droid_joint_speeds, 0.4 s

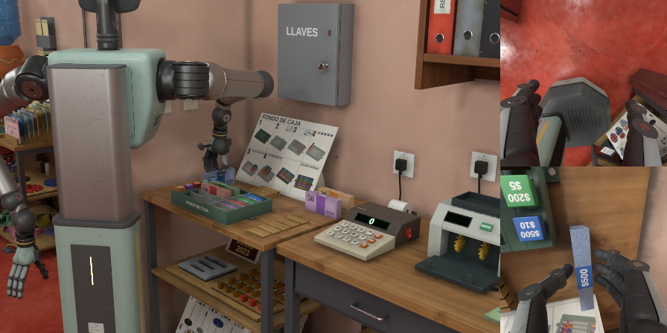R joints 82 33 -99 76 -67 -2 83, 623 -192 865, 10 12 -99, 64 75 15, 32, tips 0 -25 145, 23 24 146, 0 24 147, -23 24 147. L joints 32 62 -121 98 -4 -32 -88, 134 371 573, 0 0 -100, 97 -25 0, 126, tips 0 76 145, 23 -74 147, 0 -74 147, -23 -74 147. Torso joints 780. Base. Camera -1645 -671 1518, 95 14 -26, 15 -99 0

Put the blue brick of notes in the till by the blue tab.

[0.00, 0.00, 0.00, -0.01, 0.00, 0.00, -0.01, 0.87, 0.000, 0.018, 0.000, 0.000, -0.018, 0.000, 0.000, -0.019, 0.000, 0.000, -0.019, 0.000, 0.00, 0.00, 0.00, 0.00, 0.00, 0.00, 0.00, 0.00, 0.000, 0.000, 0.000, 0.000, 0.000, 0.000, 0.000, 0.000, 0.000, 0.000, 0.000, 0.000, 0.000, 0.000, 0.000, 0.000]
